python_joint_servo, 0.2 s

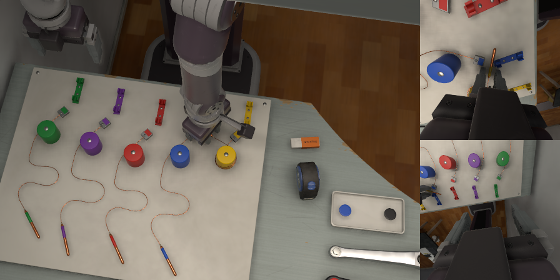R joints -2 10 35 126 0 10 2, 304 -182 201, 0 0 -100, 0 -100 0, 94. L joints -19 62 17 102 152 -2 107, 359 90 16, -6 4 -100, -86 51 7, 21. Torso joints 831. Base. Camera 774 149 1117, -34 -5 -94, -14 99 0
right.servo_j([-0.031, 0.170, 0.615, 2.190, -0.005, 0.166, 0.036])
right.gripper.move(0.094)
left.servo_j([-0.333, 1.085, 0.303, 1.784, 2.646, -0.042, 1.863])
left.gripper.move(0.021)
torso.move(0.831)
base.move(0.000, 0.000, 0.000)

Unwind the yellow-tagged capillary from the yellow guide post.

right.servo_j([-0.030, 0.171, 0.616, 2.188, -0.004, 0.167, 0.035])
left.servo_j([-0.334, 1.097, 0.313, 1.762, 2.634, -0.041, 1.876])
